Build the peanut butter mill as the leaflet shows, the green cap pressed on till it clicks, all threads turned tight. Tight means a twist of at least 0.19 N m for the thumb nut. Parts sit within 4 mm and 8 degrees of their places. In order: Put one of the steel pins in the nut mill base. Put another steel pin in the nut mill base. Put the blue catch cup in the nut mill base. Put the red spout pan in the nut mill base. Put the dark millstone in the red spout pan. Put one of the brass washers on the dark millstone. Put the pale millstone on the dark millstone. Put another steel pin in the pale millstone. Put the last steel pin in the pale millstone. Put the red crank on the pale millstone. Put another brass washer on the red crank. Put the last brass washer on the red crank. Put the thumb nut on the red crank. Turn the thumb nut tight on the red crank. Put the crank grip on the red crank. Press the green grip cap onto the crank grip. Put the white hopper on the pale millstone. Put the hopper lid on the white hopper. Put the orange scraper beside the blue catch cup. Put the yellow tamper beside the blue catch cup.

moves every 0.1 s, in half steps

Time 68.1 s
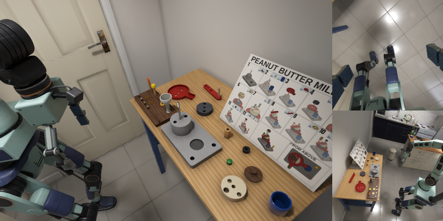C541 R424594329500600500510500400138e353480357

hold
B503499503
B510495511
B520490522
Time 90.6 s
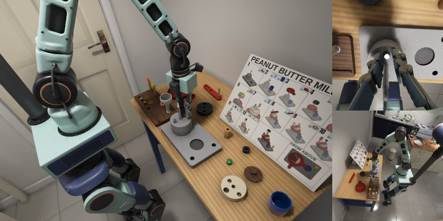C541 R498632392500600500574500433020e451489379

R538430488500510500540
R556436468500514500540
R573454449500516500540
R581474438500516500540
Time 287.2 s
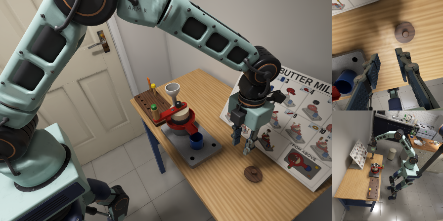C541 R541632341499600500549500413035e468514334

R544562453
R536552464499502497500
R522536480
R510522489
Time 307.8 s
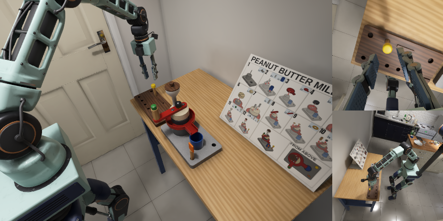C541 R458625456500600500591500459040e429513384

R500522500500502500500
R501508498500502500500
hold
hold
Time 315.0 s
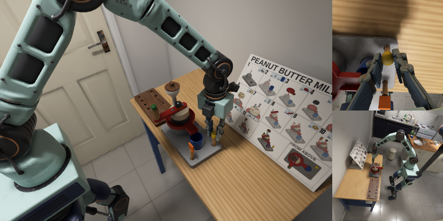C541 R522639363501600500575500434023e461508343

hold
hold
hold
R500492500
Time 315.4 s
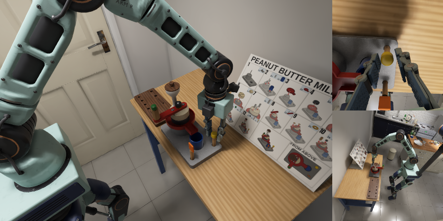C541 R522639363501600500575500434033e461508343

R500478500e487490507
R496456500e479476503
R489430499
R483410494
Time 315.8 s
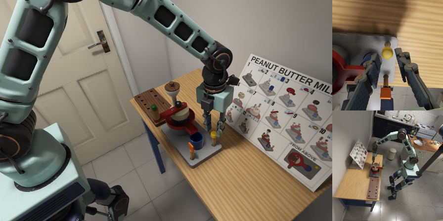C541 R521630363501600500575500434033e456503342

R474402489
R468400488
R466404487
R470416489
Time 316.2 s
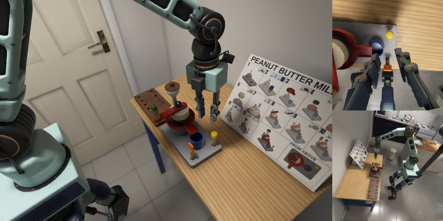C541 R514608360501600500575499434033e443491337

R477432493
R482456495
R488478496
R495492497
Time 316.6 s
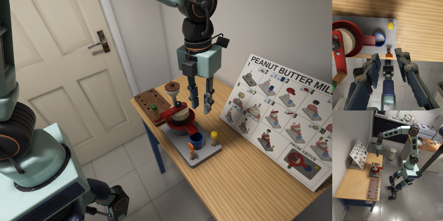C541 R510598359501600500575499434033e435487335

R498498499499500502500
hold
hold
hold
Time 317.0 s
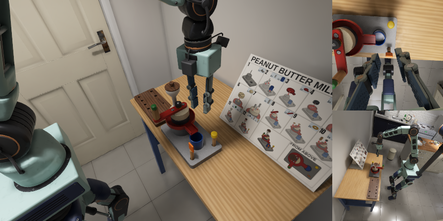C541 R510597359500600500575500434033e436487335

hold
hold
hold
hold
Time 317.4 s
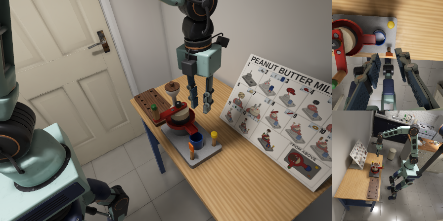C541 R510597359500600500575500434033e436487335

hold
hold
hold
hold
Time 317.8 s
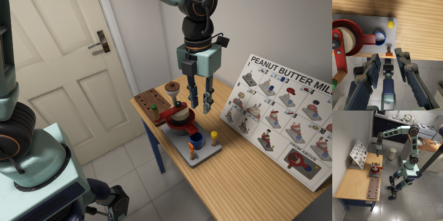C541 R510597359500600500575500434033e436487335

done
